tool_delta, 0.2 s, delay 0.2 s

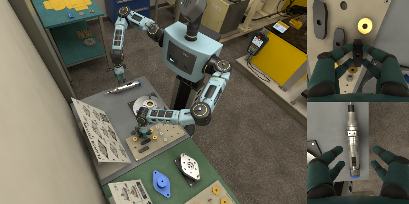R -198 979 918, 0 100 0, -43 0 90, 59, tips 19 -38 131, 19 38 131, -19 37 131, -19 -38 131. L -14 1047 511, 0 100 0, -71 0 71, 16, tips 19 16 130, 19 -17 131, -19 -16 131, -19 16 131. Base. Camera 1079, 4 81 59, 100 -5 0

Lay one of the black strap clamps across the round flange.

R500500500500500500501t500500499i500501500m500501500r500499500 L454534429500499474485t500485494i500524489m500524489r500478490 B500500500
